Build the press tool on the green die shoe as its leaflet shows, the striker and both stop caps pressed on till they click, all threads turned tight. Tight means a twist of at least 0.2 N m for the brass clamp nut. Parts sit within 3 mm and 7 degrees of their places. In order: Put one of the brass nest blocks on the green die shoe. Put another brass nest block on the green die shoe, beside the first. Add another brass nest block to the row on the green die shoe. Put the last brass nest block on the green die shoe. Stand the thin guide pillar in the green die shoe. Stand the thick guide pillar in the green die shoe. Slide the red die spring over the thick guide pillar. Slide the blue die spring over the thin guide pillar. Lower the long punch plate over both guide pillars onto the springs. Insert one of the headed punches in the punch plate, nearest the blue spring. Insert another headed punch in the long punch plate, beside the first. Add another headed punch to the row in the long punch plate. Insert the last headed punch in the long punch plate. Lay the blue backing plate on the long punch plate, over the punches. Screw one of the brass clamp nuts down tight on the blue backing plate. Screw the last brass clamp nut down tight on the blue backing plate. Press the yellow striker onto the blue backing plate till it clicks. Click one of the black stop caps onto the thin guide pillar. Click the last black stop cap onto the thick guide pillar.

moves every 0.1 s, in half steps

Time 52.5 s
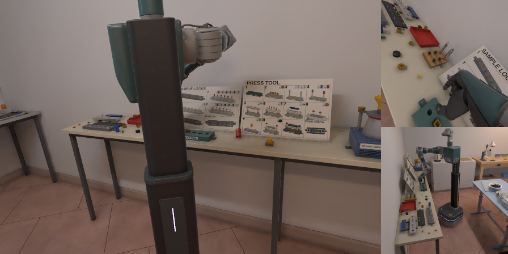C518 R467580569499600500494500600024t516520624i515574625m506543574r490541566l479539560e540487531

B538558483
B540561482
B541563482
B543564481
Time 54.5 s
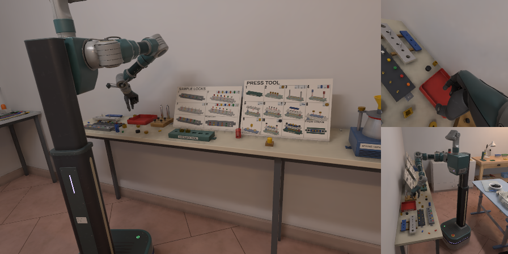C518 R396580629500600500514500599024t516520624i515574625m506543574r490541566l479539560e459487579

hold
hold
hold
hold
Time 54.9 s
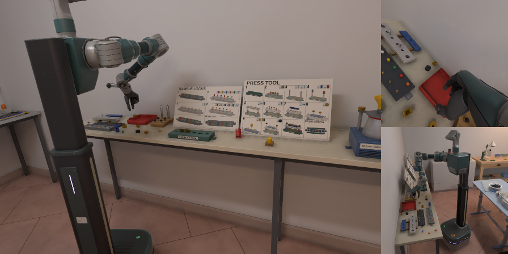C518 R396580629499600500514500599024t516520624i515574625m506543574r490541566l479539560e459487579

hold
hold
hold
hold
R491502492500488500500
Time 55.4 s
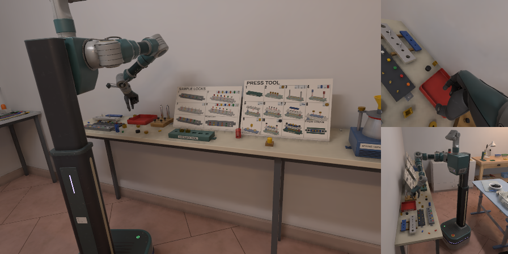C518 R396580629499600500513500599024t516520624i515574625m506543574r490541566l479539560e458487579

R483504485500474500500
R473510475500454500500e520510490
R465516469500438500500e531524484
R462524464499426498500e540544479
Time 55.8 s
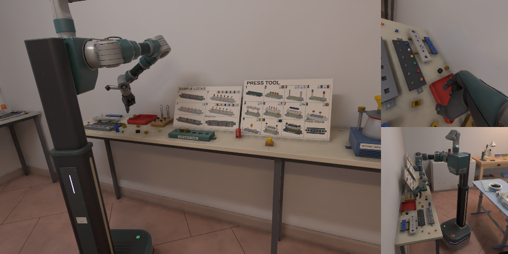C518 R390582624500600500479500598024t516520624i515574625m506543574r490541566l479539560e462489577

R462530464499420498500e532548480
R464534467500422500500e522538486
R469540473501430502500e505524496
R477546480501446502500e492528503
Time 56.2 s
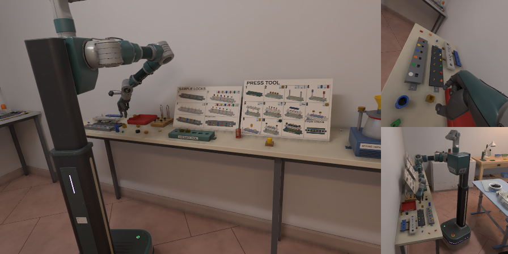C518 R384590619500600500433500574024t516520624i515574625m506543574r490541566l479539560e465496575

R485546487501464502500
R493540491500482500500
R496528495500492500500
R498516497
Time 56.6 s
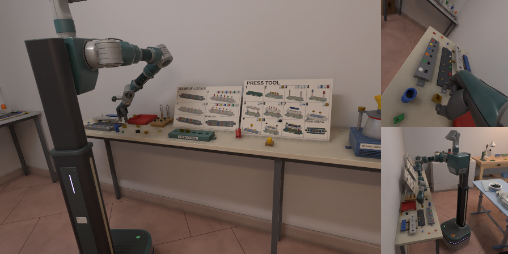C518 R383597618500600500424500565024t516520624i515574625m506543574r490541566l479539560e463500576

hold
hold
hold
hold
R498506501t500505500i500495500
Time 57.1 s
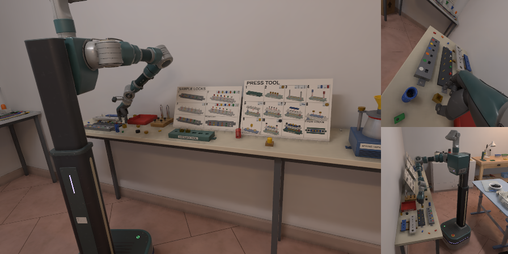C518 R383598617500600500424500565024t516520624i515574625m506543574r490541566l479539560e463501576

R498514504
R498524504t499504500i500495500
R500526503t499504500i500495500
R500522500i500495500
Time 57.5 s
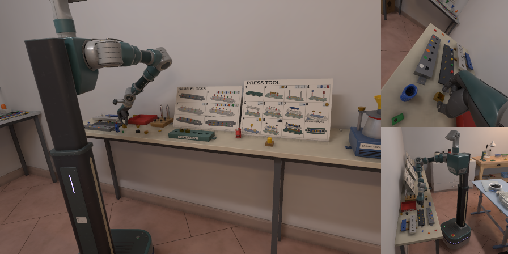C518 R383602619500600500425500566014t515526624i515567626m506543574r490541566l479539560e462504576

R499514498t500504500i500495500e500514497
R499508498t500504500i500494500e500512497
R499504498t500504500i500494500e502504499
Rt500504500i500494500e500502500
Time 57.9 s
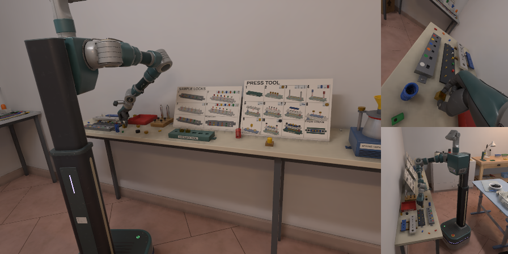C518 R383604619500600500425500566008t515530624i515562626m506543574r490541566l479539560e462506576

Rt500504500
Rt501503499i501495498
Rt501507498i502491497m500500498r500500498l500501498
Rt501512496i502487495m500500497r500500497l500500497
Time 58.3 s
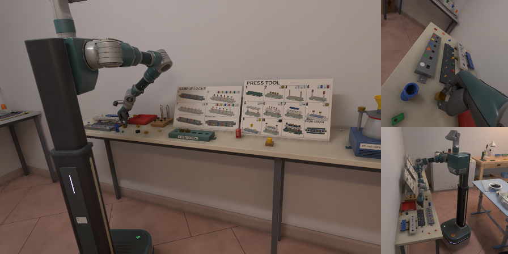C518 R383604619500600500425500566006t515530624i516559625m506543573r490541565l479539559e462506576

Ri502489496m500500497l501500497
Rt501513496i502488496m500500497r500500497l501500497
Rm500500497r500500497
Rm500500497l500500498
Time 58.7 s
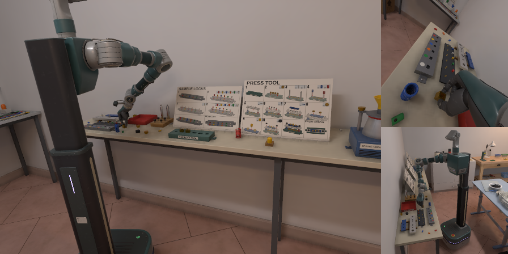C518 R383604619500600500425500566005t515531624i516559626m506544569r490540561l479539555e462506576

R498488497t501512497m500500497r500500497l500500498
R498470497
R514452489500508500500m500500497r500501497l500501498
R540442474500516500500
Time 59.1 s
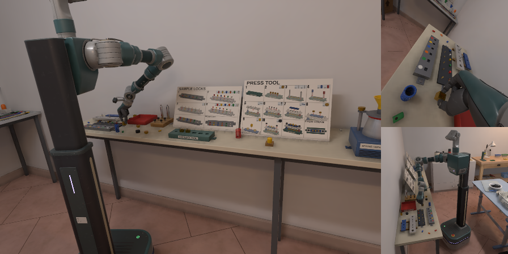C518 R385598618500600500427500568005t515531624i516559626m506544566r490541558l479540553e464503575

R571442455500526500500m500500497r500501498l500501498
R594450439500532500500
R610462430500536500500
R614470429499538498500t502512497m500501499r499501499l500501499
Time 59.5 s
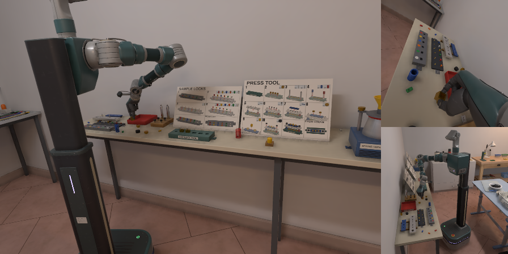C518 R405588606500600501444499583005t515531624i516559626m506544564r490541557l478541551e483501558

R614476429499540498500
R614480429499542498500
R615484426500542500500e559486360
R616486427500542500500e548478356
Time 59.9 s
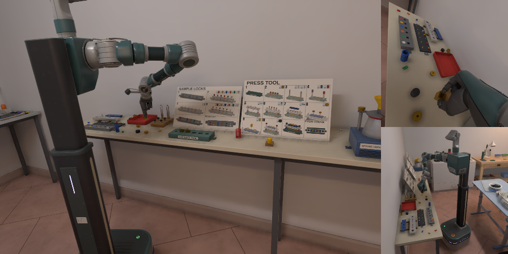C518 R429584591500600501470499595006t515531624i516559626m506545563r490542556l478541551e498500531

R616490427500542500500
R617494426499542498500
R616496425499542498500
R617496426499542498500
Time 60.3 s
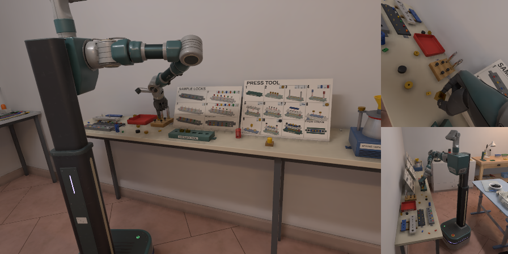C518 R453583577500600501499499600006t515531624i516559626m506545563r490542556l478541551e503496501

R616500427499540498500
R617504426499538498500
R616506427500536500500e467478386
R617510429500536500500e465480403
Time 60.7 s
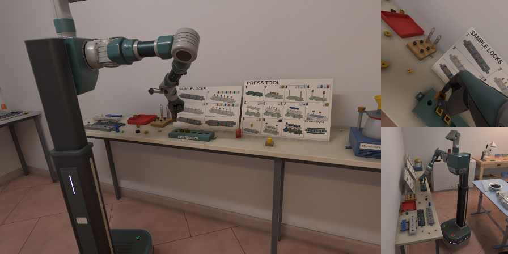C518 R477584563500600500525500597006t515531624i516559626m506545563r490542556l478541551e498491476

R610514432500532500500e467488425
R600520437499528498500
R582528449499520498500
R560536463499510498500
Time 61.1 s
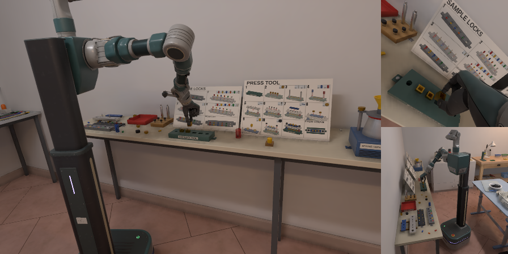C518 R496589551500600500542500591006t515531624i516559626m506545563r490542556l478541551e492489464

R536538477500504500500
R514534492
R502522499
R496510501
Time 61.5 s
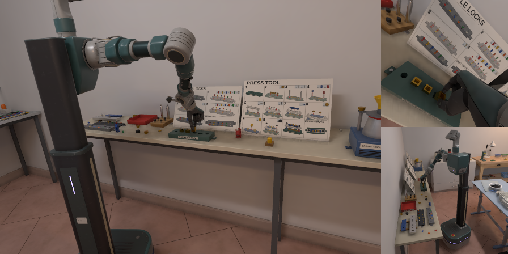C518 R500595549500600500543500590006t515531624i516559626m506545563r490542556l478541551e493492464

hold
hold
R498498501
Rt503513496i501488496r500501499
hold
